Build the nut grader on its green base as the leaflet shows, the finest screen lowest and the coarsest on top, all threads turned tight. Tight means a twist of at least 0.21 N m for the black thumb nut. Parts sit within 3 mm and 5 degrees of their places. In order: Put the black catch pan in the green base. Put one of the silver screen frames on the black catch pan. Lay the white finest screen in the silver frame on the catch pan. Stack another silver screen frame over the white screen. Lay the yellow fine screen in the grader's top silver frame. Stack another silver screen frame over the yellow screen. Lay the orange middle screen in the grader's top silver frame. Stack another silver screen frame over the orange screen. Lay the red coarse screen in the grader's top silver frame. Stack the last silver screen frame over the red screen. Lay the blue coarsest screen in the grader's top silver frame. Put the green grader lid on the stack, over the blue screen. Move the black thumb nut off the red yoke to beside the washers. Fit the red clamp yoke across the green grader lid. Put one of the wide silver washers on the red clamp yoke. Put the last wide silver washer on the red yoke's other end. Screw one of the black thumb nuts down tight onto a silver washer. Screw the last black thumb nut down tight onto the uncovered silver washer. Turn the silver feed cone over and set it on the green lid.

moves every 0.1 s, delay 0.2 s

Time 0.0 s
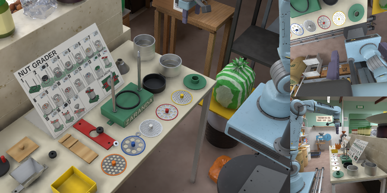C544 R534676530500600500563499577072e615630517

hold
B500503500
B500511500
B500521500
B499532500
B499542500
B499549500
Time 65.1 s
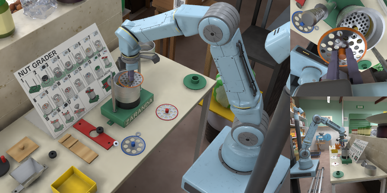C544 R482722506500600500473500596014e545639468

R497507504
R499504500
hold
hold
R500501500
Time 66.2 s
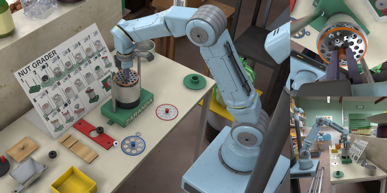C544 R479727511500600500473500596014e541641470

R500505500
R500505500
R500505500
R500506500
R500506500
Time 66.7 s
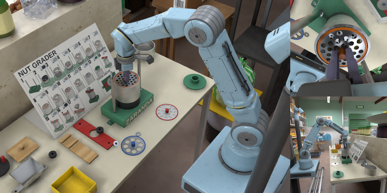C544 R479730511500600500473500596014e540642471

R500505500
R500505500
R500505500
R500506500
R500506500
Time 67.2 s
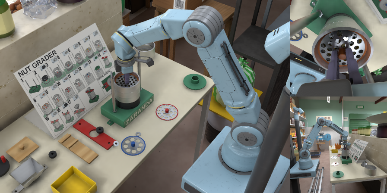C544 R479733511500600500473500596014e539642471

R500505500
R500503500
hold
hold
R500501500500500500510
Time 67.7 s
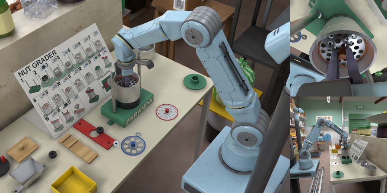C544 R479736511500600500473500596014e538643472

hold
hold
hold
R500498499
R501492498
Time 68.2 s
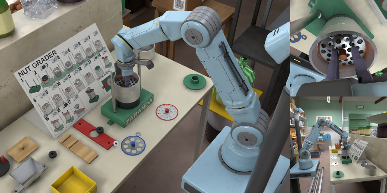C544 R479736511500600500473500596024e538643472

R501485499
R500480501
R499479509
R498482523500499500500
R497487538500497500500
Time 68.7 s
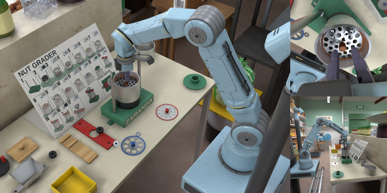C544 R479728512500600500473500596024e541641471

R498491548500495500500
R502495551500494500500
R507501552500492500500
R512508551500490500500
R518515548500489500500
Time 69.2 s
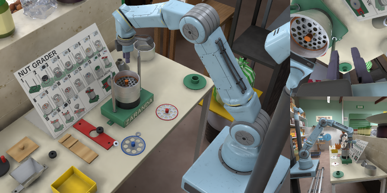C544 R480724537500600500463500593024e538647484

R522519545500489500500
R523519545500489500500
R522518545500489501500
R521517545501489501500e503517529
R521517546501490500500
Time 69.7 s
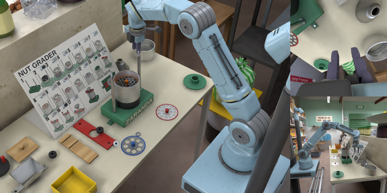C544 R492733562500600499444500583024e540656501

R521519545500491500500
R521521545500493500500
R521523543
R517522536500498500500
R513518526
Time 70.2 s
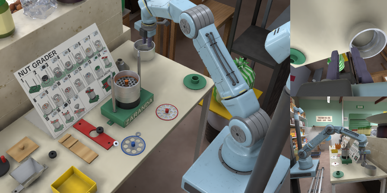C544 R504744587500600500433500574024e543669519

R508513516
R504506507
hold
hold
hold
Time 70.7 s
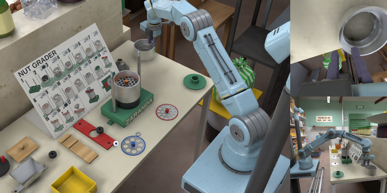C544 R508750594500600500432500573024e544676525

R497508498
R495515497
R495520497
R497519498501500500487
R498516500
R498512501
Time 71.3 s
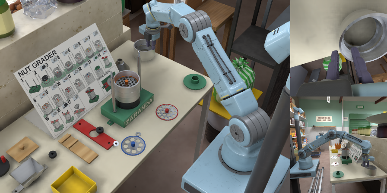C544 R507756593500600500432500573024e543678525

R499507501
hold
hold
R500500501500500500489
hold
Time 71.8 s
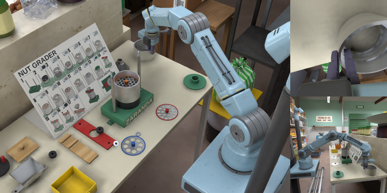C544 R506761593500600500432500573011e542680526

hold
hold
hold
hold
R500499500
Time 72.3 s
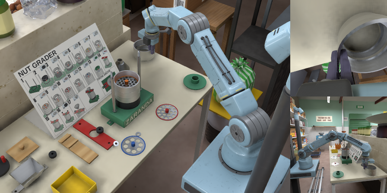C544 R506761594500600500432500574003e542680526

R500494500
R500487498
R497480493
R493476485
R487472472
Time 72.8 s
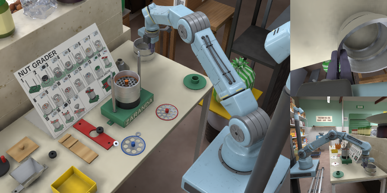C544 R505756592500600500432500574003e542677525

R483470461
R480472455
R481474454e495471465
R482476453e496473465
R482476451e499475466
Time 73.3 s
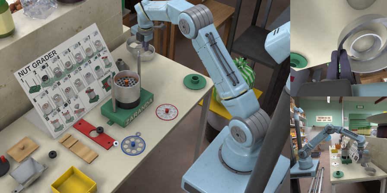C544 R496741572500600500432500574003e540661509

R481478452e500479468
R479478453e499482470
R476478453e497485471
R475479453
R478480453
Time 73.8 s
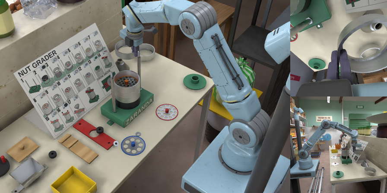C544 R485729546500600501432500574003e539650491

R484481452
R495484449
R506488448
R517493450
R524498455
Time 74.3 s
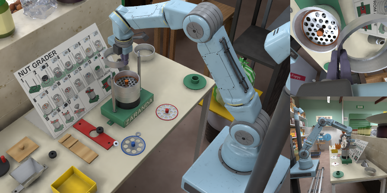C544 R479720519500600501432500574003e543641476

R522502466
R516503479499500500500
R508504490
hold
R500501500
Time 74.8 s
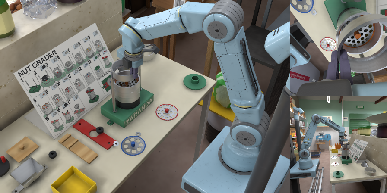C544 R488720503500600500432500574003e553635467

hold
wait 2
R500501500
R500503501
R500505501
R500506501
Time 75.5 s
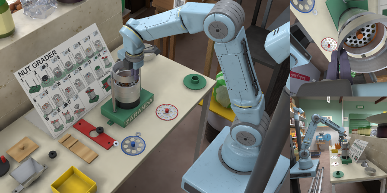C544 R488721503500600500432500574003e553635467

R500505500
R500505500
R500505501
R500505501
R500505500
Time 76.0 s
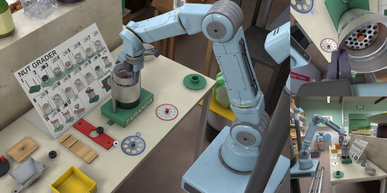C544 R488724503500600500432500574003e552636468

R500505500
R500505500
R501504499
R501502499
R500501500
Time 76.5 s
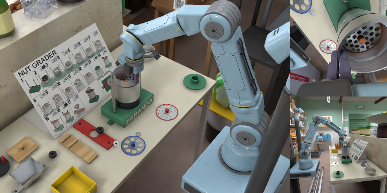C544 R488727503500600500432500574003e551636469

R500502500
hold
R500500500500500500500
hold
hold
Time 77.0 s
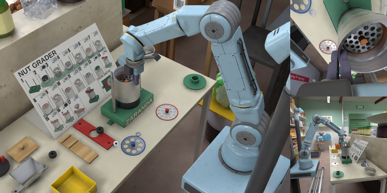C544 R488728503500600500432500574003e551636468

hold
hold
hold
R500500500500500500510
R500500500500500500507
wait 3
R500496499
R501490499
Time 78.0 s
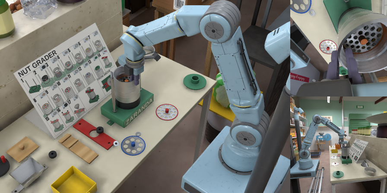C544 R488728503500600500432500574013e551636468

R505484499
R509480499500501500519
R521483499500503500500
R535490499500506500500
R540504500500510500500
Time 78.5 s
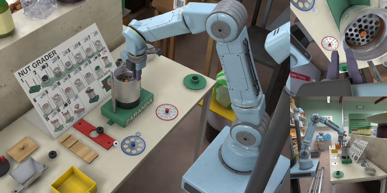C544 R493720502500600500434500575022e558633465

R536519500500512500500
R530534501499513500500
R526543501499515500500
R523546502500516500500
R523547502501517500500
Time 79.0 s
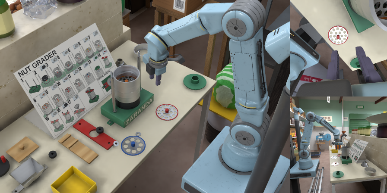C544 R512732502500600500453500588032e564631464

R522546501500514500500
R520546501500509500500
R514538502500505500500
R508527501
R503516500
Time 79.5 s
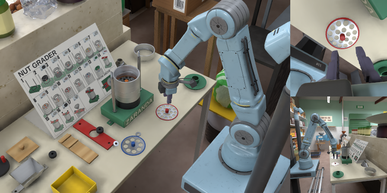C544 R522757503500600500473500596032e554636473

hold
R500500500501500500500
hold
hold
R497506499
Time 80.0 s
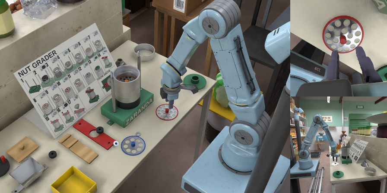C544 R523761503500600500473500596032e552638475

R495512499
R494517500
R496517501500500500490
R497514502
R499510502
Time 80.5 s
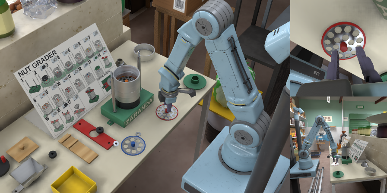C544 R521767503500600500473500596030e546641479

R500505501
hold
hold
R500500501500500500478
hold
R500500500
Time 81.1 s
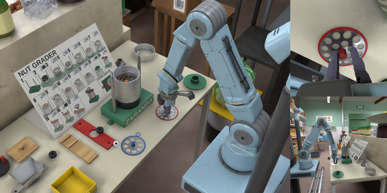C544 R521770503500600500473500596022e544643482

hold
hold
hold
R500498500
R500493500
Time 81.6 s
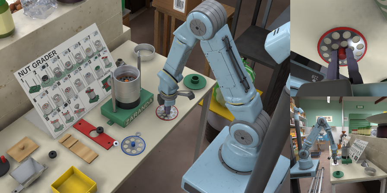C544 R521770504500600500473500596014e544643482

R499486500
R498475499
R496464499
R492455499
R489451499
